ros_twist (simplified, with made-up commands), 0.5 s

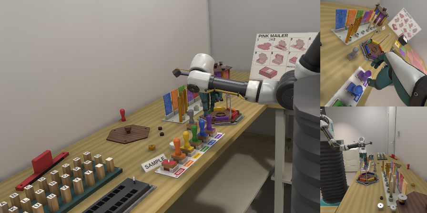R 458 -427 113, 1 0 -100, -1 -100 0, 40, tips 14 19 124, 23 74 125, 6 74 125, -10 40 64, -22 40 57. Base. Camera 146 743 546, 38 -87 -32, -92 -37 -10

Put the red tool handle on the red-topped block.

twist: {linear: {x: -0.001, y: 0.000, z: 0.015}, angular: {x: 0.00, y: 0.00, z: 0.00}}
gripper: {position: 0.040}
thumb: {thumb_x: 0.000, thumb_y: 0.000, thumb_z: 0.000}
index: {index_x: 0.000, index_y: 0.000, index_z: 0.000}
middle: {middle_x: 0.000, middle_y: 0.000, middle_z: 0.000}
ring: {ring_x: 0.000, ring_y: 0.000, ring_z: 0.003}
little: {little_x: 0.000, little_y: 0.001, little_z: 0.004}
cmd_vel: {linear: {x: 0.000, y: 0.000}, angular: {z: 0.000}}
